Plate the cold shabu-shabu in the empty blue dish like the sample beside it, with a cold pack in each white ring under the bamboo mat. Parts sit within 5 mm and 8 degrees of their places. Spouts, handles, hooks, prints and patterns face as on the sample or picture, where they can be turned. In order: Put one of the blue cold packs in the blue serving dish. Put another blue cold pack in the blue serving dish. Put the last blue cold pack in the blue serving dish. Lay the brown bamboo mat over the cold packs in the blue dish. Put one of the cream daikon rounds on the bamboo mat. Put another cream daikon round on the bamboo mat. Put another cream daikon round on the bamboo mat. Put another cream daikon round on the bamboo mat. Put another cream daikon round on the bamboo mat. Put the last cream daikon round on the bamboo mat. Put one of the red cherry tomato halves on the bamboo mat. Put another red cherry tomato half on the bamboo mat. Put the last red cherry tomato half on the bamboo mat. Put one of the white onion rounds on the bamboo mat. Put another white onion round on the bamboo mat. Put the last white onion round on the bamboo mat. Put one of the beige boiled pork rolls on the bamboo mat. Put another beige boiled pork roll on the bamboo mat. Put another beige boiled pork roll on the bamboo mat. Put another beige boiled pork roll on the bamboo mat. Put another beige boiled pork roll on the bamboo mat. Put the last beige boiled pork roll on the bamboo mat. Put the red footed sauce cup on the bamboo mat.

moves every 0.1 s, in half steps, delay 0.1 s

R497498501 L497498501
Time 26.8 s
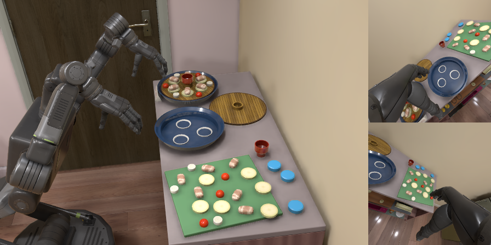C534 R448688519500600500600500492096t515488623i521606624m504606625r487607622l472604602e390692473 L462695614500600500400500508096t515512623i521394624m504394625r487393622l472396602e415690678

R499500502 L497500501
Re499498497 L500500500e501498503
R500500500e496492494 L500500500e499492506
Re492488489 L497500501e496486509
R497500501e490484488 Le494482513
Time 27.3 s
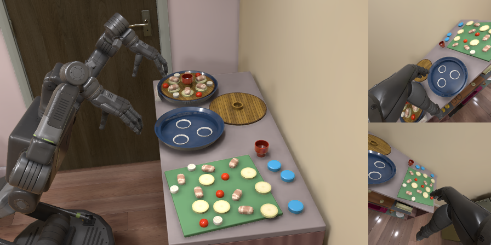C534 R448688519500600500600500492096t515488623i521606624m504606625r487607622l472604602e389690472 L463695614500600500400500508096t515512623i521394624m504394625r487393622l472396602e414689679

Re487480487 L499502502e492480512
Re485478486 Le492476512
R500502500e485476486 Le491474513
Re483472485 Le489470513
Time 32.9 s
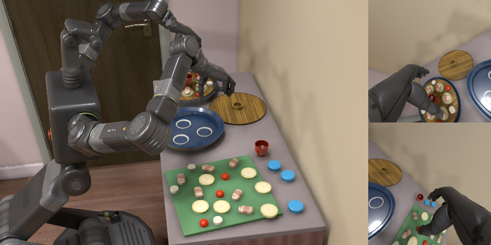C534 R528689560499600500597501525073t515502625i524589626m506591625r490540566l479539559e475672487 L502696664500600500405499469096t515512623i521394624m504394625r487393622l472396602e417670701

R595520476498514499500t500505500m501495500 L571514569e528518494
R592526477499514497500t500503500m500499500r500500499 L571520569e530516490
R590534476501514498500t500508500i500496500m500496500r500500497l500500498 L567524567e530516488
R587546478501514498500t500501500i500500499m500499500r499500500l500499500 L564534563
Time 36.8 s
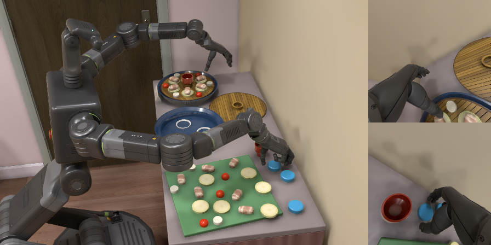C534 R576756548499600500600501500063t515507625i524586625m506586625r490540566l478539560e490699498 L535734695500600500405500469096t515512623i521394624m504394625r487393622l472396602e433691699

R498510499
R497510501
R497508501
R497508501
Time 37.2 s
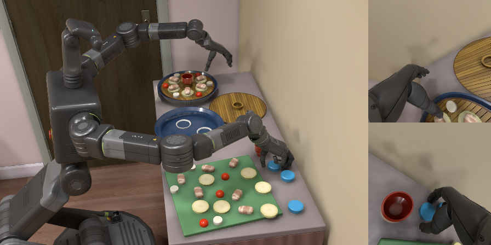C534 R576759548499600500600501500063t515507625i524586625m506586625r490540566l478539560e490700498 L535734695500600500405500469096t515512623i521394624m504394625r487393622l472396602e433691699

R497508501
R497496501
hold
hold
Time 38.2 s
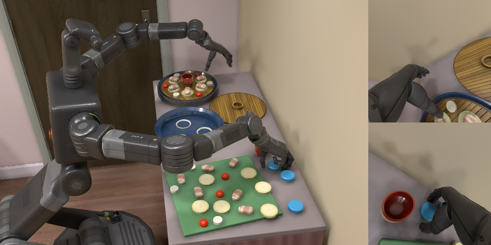C534 R576759548499600500600501500062t515508625i524585625m506585625r490540566l478539560e490700498 L535734695500600500405500469096t515512623i521394624m504394625r487393622l472396602e433691699

Rt500511500m500489500
Rt500503500i500498500m500498500r500500499l501500499
R498494499t500506499i500498500m500498499r500500497l501500498
R498482499t500511498i499497499m500497498l501500497
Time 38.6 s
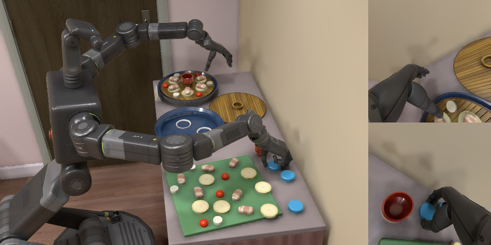C534 R576758548499600500600501500046t515515625i524577626m506577626r490540566l479539559e490700498 L535734695500600500405500469096t515512623i521394624m504394625r487393622l472396602e433691699

R498470499i499496499r500500497
R497466501t501511499i499493499m500493499r500500497l500500497
R497470501r500500497
R497482501r500500497l500500498
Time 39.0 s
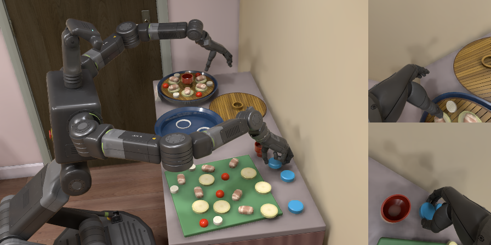C534 R576753548500600500600500500044t515518624i523576625m506577625r490540562l479539556e490698498 L535734695500600500405500469096t515512623i521394624m504394625r487393622l472396602e433691699

R498492499r500500497l501501498
hold
Rt501512498i500495499r500501497l500501498
hold
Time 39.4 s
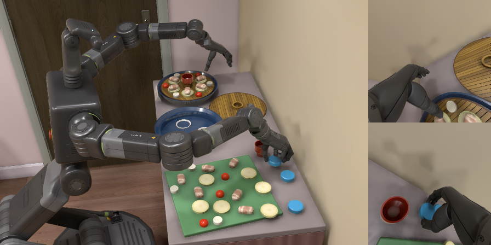C534 R576751548499600500600501500044t515517625i523575625m506576625r491540558l479540553e490697498 L535734695500600500405500469096t515512623i521394624m504394625r487393622l472396602e433691699

hold
R495482502t500512498r499501499l500501499
R488464505
R467446517500498500500
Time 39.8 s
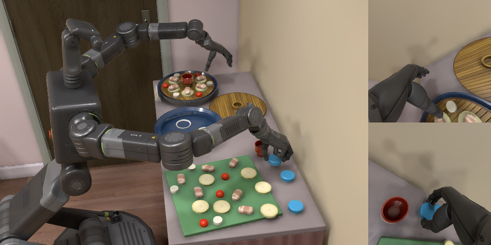C534 R576748549500600500600500500044t515517624i524575625m506576625r490541557l478541552e489696498 L535734695500600500405500469096t515512623i521394624m504394625r487393622l472396602e433691699

R442442531500496500500r500502499l500500499
R421454541500492500500
R407472547500492500500
R403488550500492500500
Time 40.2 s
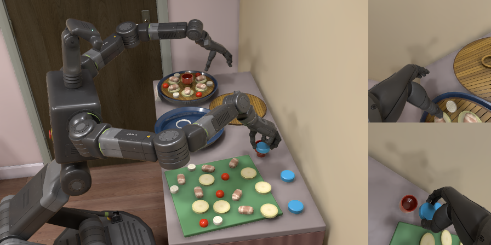C534 R561739557500600500600500505044t515517624i524575625m506576625r490543556l478541551e486692493 L534734695500600500405500469096t515512623i521394624m504394625r487393622l472396602e433691699

R402494554500492500500
R400498553499492502500e496488498
R403498552499490502500e497484501
R403498552501490503500
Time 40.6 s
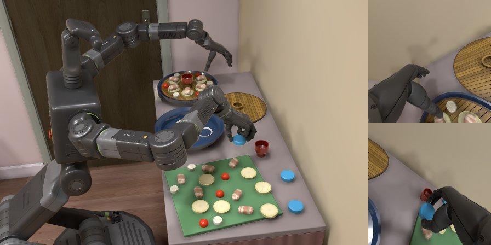C534 R543739566500600500600500510044t515517624i524575625m506576625r490543556l478541551e485690491 L535734695500600500405500469096t515512623i521394624m504394625r487393622l472396602e433691699

R403498552502492501500
R402498554500492500500
R403498552499492502500
R400498553499490502500
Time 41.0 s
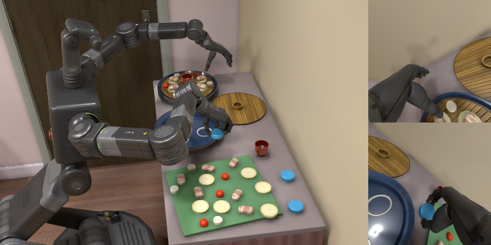C534 R520739579500600500599500517044t515517624i524575625m506576625r490543556l478541551e486687495 L534734695500600500405500469096t515512623i521394624m504394625r487393622l472396602e433691699

R403498552500490500500e513478540
R403504550500492500500e515476550
R407516547499492502500
R416534543501492503500
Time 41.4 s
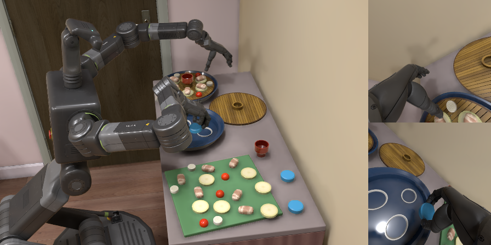C534 R500741589500600500597500523044t515517624i524575625m506576625r490543556l478541551e489682506 L534734695500600500405500469096t515512623i521394624m504394625r487393622l472396602e433691699

R434550534t502512498
R458552521500496500500
R480542508500498500500
R493526501
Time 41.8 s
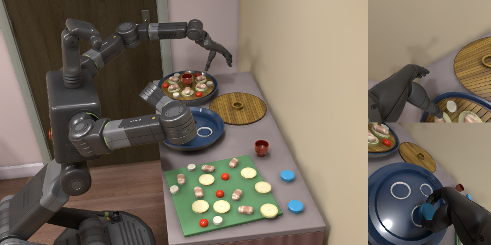C534 R490751595500600500597500526044t516517624i524576625m506576625r490543556l478541551e493686515 L534734695500600500405500469096t515512623i521394624m504394625r487393622l472396602e433691699

R496516498
hold
hold
hold
